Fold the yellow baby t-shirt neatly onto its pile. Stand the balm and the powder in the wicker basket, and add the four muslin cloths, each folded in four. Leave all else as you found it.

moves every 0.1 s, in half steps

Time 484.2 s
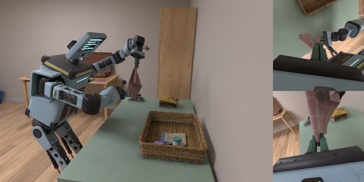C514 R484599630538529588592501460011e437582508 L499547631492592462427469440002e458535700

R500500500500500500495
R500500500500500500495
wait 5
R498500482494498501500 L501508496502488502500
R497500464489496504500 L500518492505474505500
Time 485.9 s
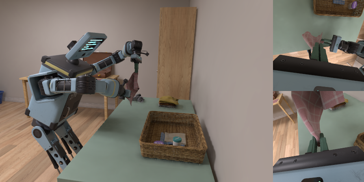C514 R483600611529548583594499467011e433554499 L499557627501595468465470411002e457534702

R498502460487494505500 L500526492503468506500
R498504460487494505500 L500530492503468506500
R500504459487496505500 L500530492503468504500
R502504459483496505500 L500530492503468504500
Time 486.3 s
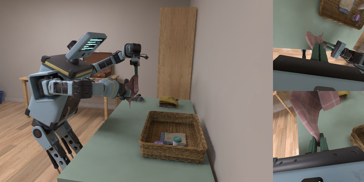C514 R483600603524557578596500471011e429557494 L499563625505596471489472405002e457535702

R502504459481496506500 L498530492501466504500
R504506458481496506500 L498532492499466504500
R504508458481498506500 L500534492499466506500e500500500
R504508458481498506500 L500536492501466506500
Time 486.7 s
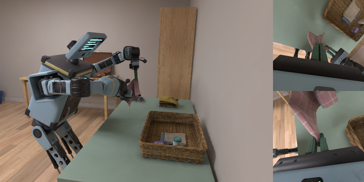C514 R484602594520569570596500473011e428554492 L499570623509596473514472405002e457536703

R504508456480496504500 L500536492501466504500
R506508458480496504500 L500538492501466504500
R506508460481498506500 L501536494499466504500
R504510460481498506500 L499536494499466504500
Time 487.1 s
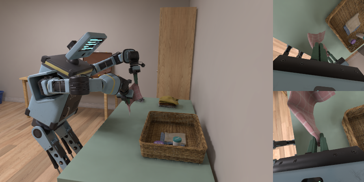C514 R485603585516578560597499475011e427552492 L499578621512596476539473412002e458537702

R505508462483496505500 L501536494501466504500e503500493
R503508463481496506500 L498534492501466504500e502496491
R505508464480498502500 L500532492500466502500e502496491
R506506466479500496500 L501532494500468502500
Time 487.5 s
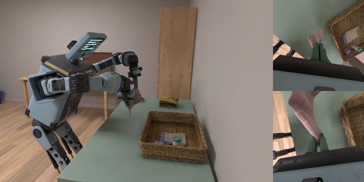C514 R486605577512586549597499478011e427549493 L499585620516597480560474425002e459537701

R506508468478502494500 L501534494500468500500
R506508468478502494500e495468507 L501532494500468500500
R506508468478502494500e498472509 L503532493500470500500
R506506468478502492500e497478507 L503530493500470500500
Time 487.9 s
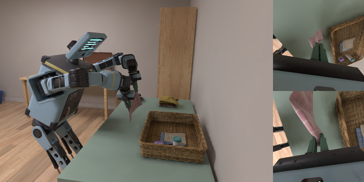C514 R487607570517592535597491477011e426543494 L500592619520597484576475441002e460537698

R506508468478500492500e497482505 L503532493500470500500
R506504470478502492500e500476512 L503528493500470498500
R507504472478502494500 L501530494500468500500
R505506473478502494500 L501532494500468500500
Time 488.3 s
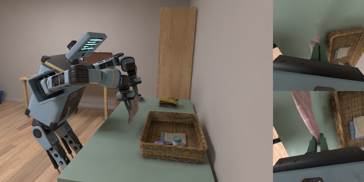C514 R488608563522596519596482478011e426539496 L500599617523597489588474460002e461538695

R505506475478502492500 L503532495502470500500
R505506475478502492500 L503530495502470500500
R506506478483500495500 L503522495500474500500
R504502489491500498500 L502512498
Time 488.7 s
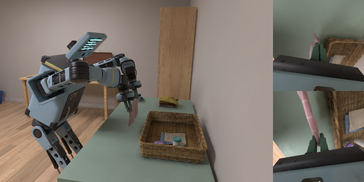C514 R490609558527596505595474480011e426536498 L501605616525597495594474480002e463539691

hold
hold
hold
hold
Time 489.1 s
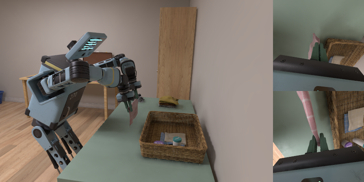C514 R490609558527596504594474480011e426536499 L501605616525597495595474481002e463539690

hold
hold
hold
hold
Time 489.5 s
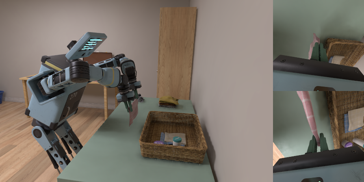C514 R490609558527596504595474480011e426536499 L501605616525597495595474481002e463539690

hold
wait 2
R512514498498500500500 L514514497507498496500
R523528493 L527528495515496495500e510498457
R527534491498500498500 L529534494517496495500
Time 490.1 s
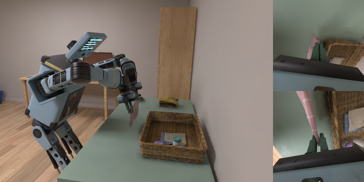C514 R492612557527596503595474481011e428538500 L503608616527596501595474480002e465540686

R521530492496500499500 L522528496517498495500
R509526496496500499500 L513526502517498495500
R504524499 L507524503517496493500
R496524501498502498500 L496522503
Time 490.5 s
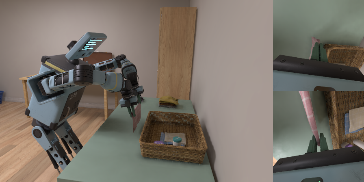C514 R495618556528596501594473481011e430541501 L507614615530594513594473479002e466541677

R486520501499502496500 L486520503503498495500
R476518505499500496500e495494497 L475518507499498496500
R469516506 L465518509497498496500
R463516507500500498500 L461518510498496498500e498496509
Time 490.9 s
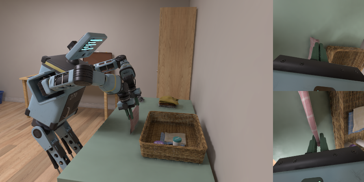C514 R491623557530595500594471481011e430541501 L502618616533593514593470480002e467542678

R465518507499500496500 L463518507497496496500
R467522507499500496500 L464522505495496497500
R469524506499500496500 L465526507493496497500
R471524506499500496500 L465526509493496497500
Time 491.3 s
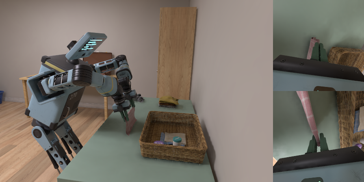C514 R483627558533594499593468481011e429541499 L494623618535593512593467484002e466542681

R469526506499500496500 L465528507491496498500
R469526506499500496500 L465530507491496498500
R469526506499500496500 L465530507491496496500
R471526506499500496500 L465530507491496496500
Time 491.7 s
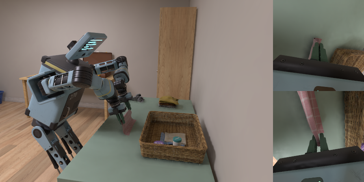C514 R477633560536593498592465481011e429543499 L487629619538592508592463489002e467545684

R471526506499500496500 L465530509491496498500e502510508
R471524506499500494500e507510505 L467530509491496496500e502510510
R473522505498500492500 L469528506491498496500
R474520505498500492500 L469528506491498496500
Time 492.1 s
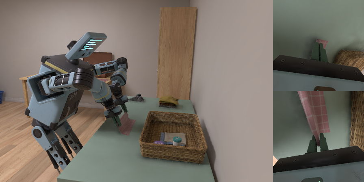C514 R471638561540592498590460481011e431545499 L480635621541591502591460494002e467548686

R473524505499500494500 L469530506491498496500
R473522505499500494500 L469530506491496494500
R474520503499500494500 L471528506493496493500
R474520503498500492500e506530501 L471528508493498495500
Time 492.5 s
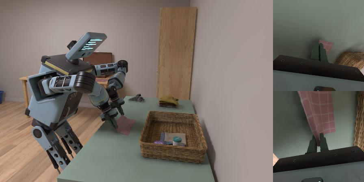C514 R465642562544590497588456482011e432550500 L473642622545589497589455499002e468555687

R476520505499500494500e503546493 L473526505491498496500
R486512503499500496500 L482518503
R496502501
hold
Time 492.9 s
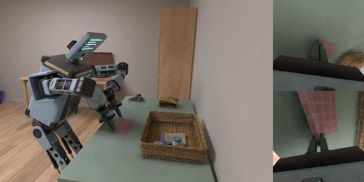C514 R462645563547588497587453482011e432556498 L469646622547588494589453501002e468559688

R500500500
L500500502500500500510
L500500502500500500507
R500498500500502500510 L500498502500500500504
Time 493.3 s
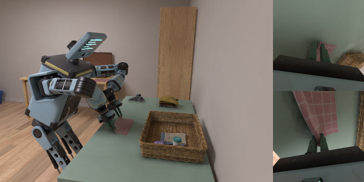C514 R462645563547588496587453482011e432556498 L470646623546588494589454501008e468559688

R498496500 L500496500
R498496500498500500514 L498496500500500498510
R500496500
R498496500 L496500501
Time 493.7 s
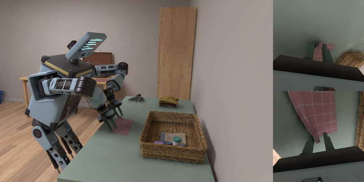C514 R461644563547588495586453482031e433556499 L469645623547588494588453501024e468559688

R492498502 L494498501502500502500
R484500503 L488498502
R476500505500500502500 L484500503500502502500
R471498506501500504500 L481500506500502502500
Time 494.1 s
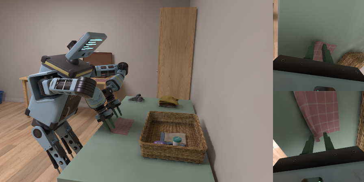C514 R457644563546589496587454482031e433556499 L466645623546589494589454500024e468559688

R469498506 L479500506501500504500
R469500506500500502500 L478500504e501498494
R474500505 L480500504500502502500
R484496503501498504507 L486496503501500504511
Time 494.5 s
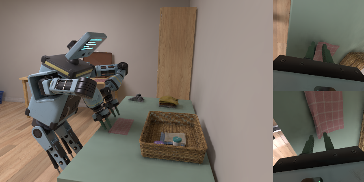C514 R452644564545589496588455482032e433557499 L462645624544590495590456499024e468558687

R492482502500492512500 L493482504498494511500
R500464500500482518508e482446489 L494464501495488515515
R506450499498478523500 L494452503494484520500
R509450496498476523503 L494450503494482520503
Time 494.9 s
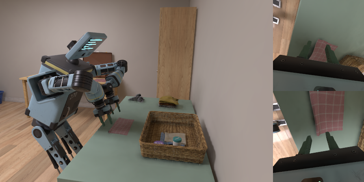C514 R452636564532595500594468494049e430547497 L461637625534594495594467510049e466554692

R513460495500476520500 L498460502493482516500
R516474497502474518503 L500472502494480513503
R520480496503472516500 L504478501494480511500
R524482495505472513504 L506480501494480511503
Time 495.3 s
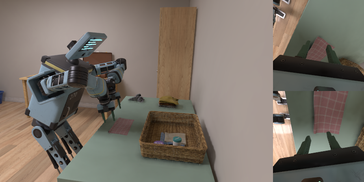C514 R455630563520598506597480513055e425541494 L461630625525597494594477525055e464550698

R525484493503472514500 L508482500494480511500e492488510
R527486493503472514503 L512482500496478511504
R531486492503472514500 L514484499496478511500
R535488491503472514503 L516486499494480509503
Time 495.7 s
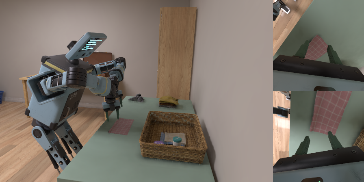C514 R462626562508599511594489532062e424542492 L463627625518598494590486540062e462548700

R539490490503472516500e509510506 L518488498494480509500
R543492490503472516503e514512511 L520490498494480511503
R545492489503472514500 L522492496496480511500
R547494489503472514504 L524492495496480509503
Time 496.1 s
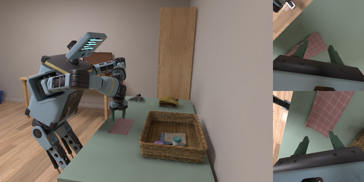C514 R471624560494599514586498550068e427545494 L468625625512599492584494554068e461548703

R550498486503472514500 L526496495494480511500
R549498488502474512500 L526498497494480509500
R531500492502484508500 L516500499497488507500
hold
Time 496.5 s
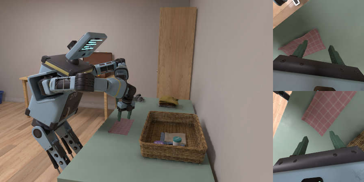C514 R479624558484598514578504563069e432550499 L472624624507599490578501563068e461550703

hold
hold
hold
hold
R507502513500488502500 L489504478500488498500
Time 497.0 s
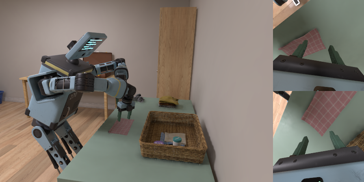C514 R479624558485598514578503563069e432550499 L472624624507599490578501563068e461550703

R512504528502474502500 L477510458499474496500
R515510536503470504500 L473516448497470496500
R513514536503470504500 L476518450497470496500e521500439
R512518540503468504500e525516546 L478520451497470496500e518500437
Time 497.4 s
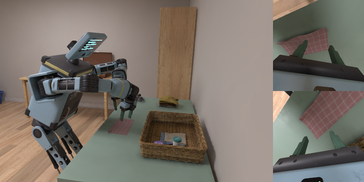C514 R482626564480597512564504577069e437554507 L467627614511599491564500577068e466550692

R510522541502468502500e524514548 L478522451499470496500
R512520542504470501500 L480522451497470496500
R507530544503472504500 L481532453498470498500
R509530547502474502500 L484530452498472498500
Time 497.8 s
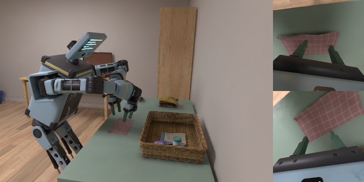C514 R484631573476597509544503590069e442558517 L463632604516598493545499590068e469553678

R508534549504476501500 L486532452498474498500
R506542552504476501500 L486538452498476498500
R506544550504478499500 L487540454498480498500e502526438
R503530534 L492526471500488498500
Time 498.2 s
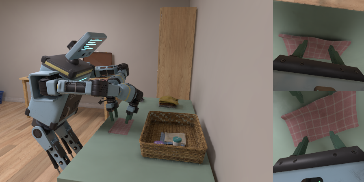C514 R485640584473596507528501596069e445566529 L460640594518598495528500596068e471559665

R502510512502496500500
hold
hold
R496510501 L502512500
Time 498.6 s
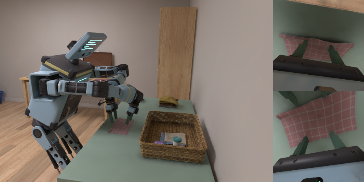C514 R485641586473596507526500597069e446567530 L460641592519598495526500597068e470559663

R494520501 L504522499
R494524501 L504524497498500502500
R496520501 L504520497
R496516501 L502518500
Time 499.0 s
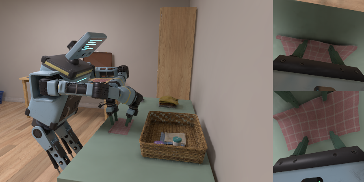C514 R484645586473596507526500597069e446569530 L461646592518598495526501597068e471562663

R498514500 L500516500
R498512500 L500512500
R500508500 L502510500
R500504500
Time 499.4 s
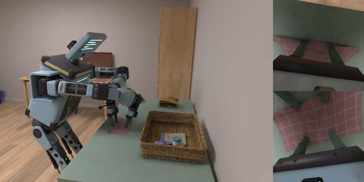C514 R484648586473596507526500597069e446571531 L461649592518598495526501597068e471564662

hold
hold
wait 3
R500504500 L500502500
R498506500 L500506500
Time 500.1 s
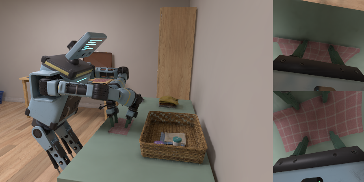C514 R484648586473596507526500597069e446571531 L461649592518598495526501597068e471565662

R498508500 L500508500
R498506500 L502508500
R498508500
hold
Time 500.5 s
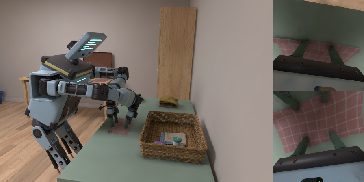C514 R483649586474596508526499597068e446571530 L461649592518598495526500597068e471565662

R498508500498500500500
R498508500498500500490 L500506500498500500492
R498506500498500500490
R500506498
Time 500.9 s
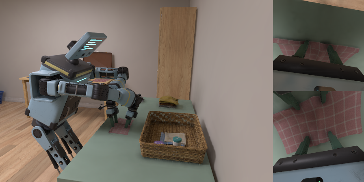C514 R483649587474596508526499596059e446571530 L461649592518598495526500597060e471565662

R500506498498500500503
R500506498498500502496 L502508498498500500494
hold
R500508498 L500506498
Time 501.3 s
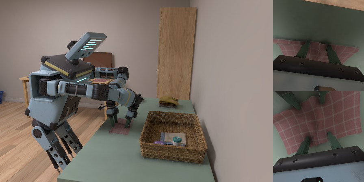C514 R483649587474596508526500596055e446571531 L461649592519598495526500597054e471565662

hold
R499508496498500500493 L500506498498500500494
hold
L500508498
hold
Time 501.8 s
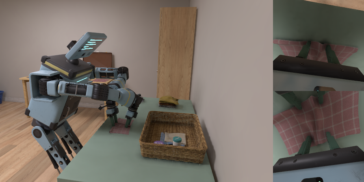C514 R483649587474596508526499596048e446571531 L461649592519598495526500597048e471565662

R499506496498500500493 L500508500498500502493
L500506498
R500508498 L500506498498500500500
hold
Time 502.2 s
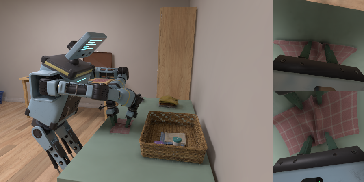C514 R483649587474596508526499596041e446571530 L461649592519598495526500597042e471565662

R500508498498500500494 L500508500498500500493
hold
L500508498
hold
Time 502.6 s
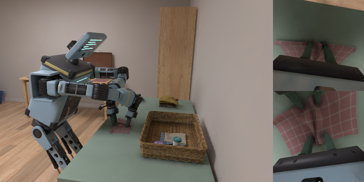C514 R483649587474596507526500596036e446571531 L461649592519598495526500597035e471565662

R499508496498500502493 L500508498498500502494
hold
R499506496500500500494 L500506498498500500493
hold
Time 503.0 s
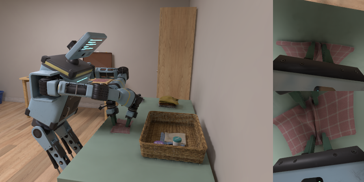C514 R483649587474596508526499596024e446571530 L461649592519598495526500597023e471565662

R500508498 L500508498
hold
R500508498498500502493 L500508500500500500494
hold
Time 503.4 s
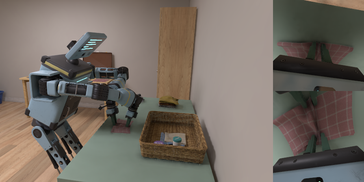C514 R483649587474596508526500596017e446571530 L461649592519598495526500597017e471565662

R500508498498500500493 L500508498498500502493
hold
hold
hold
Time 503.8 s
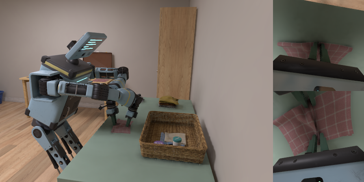C514 R483649587474596507526500596011e446571531 L461649592518598495526500597011e471565662

R499506496500500502496 L500508500500500500497
hold
hold
R498508500
L500506500500500500495
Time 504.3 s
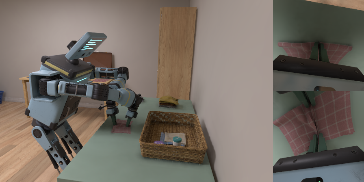C514 R483649587474596507527500596006e446571530 L461649592519598495526500597006e471565662

L500508500
hold
hold
hold
R500506498
hold
R500508500
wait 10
R500506498
hold
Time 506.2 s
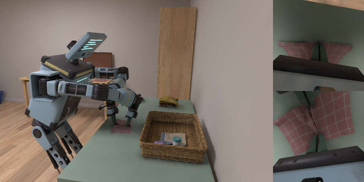C514 R483649587474596507526500596006e446571531 L461649592519598495526500597003e471565662

L500510500
R498508500
L500508500
hold
hold
R500506500
hold
hold
R498508500
hold
hold
hold
R500506498
hold
R500508500
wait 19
R500506500 L500506500
R500504500
L500504500
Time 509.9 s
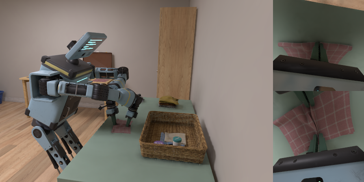C514 R483649587474596507526500596006e446571531 L461649592519598495526500597003e471565662

R500502498
L498502502
R502500500 L498500502
R502498500
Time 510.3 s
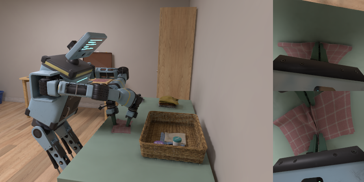C514 R483649586473596507526500596006e446571530 L461649592519598495526500597003e471565662

L500498500
hold
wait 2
R502500500
R502498500 L498500500
